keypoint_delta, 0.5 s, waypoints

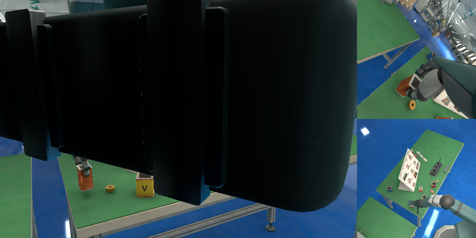R -282 329 788, 6 100 6, -55 -2 83, 34, tips 15 21 124, 21 70 125, 4 71 125. Base. Camera 416, 0 23 97, 100 1 0

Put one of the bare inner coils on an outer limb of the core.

R527407435466500563482482535t501519495i500487497m500492498 B500500500
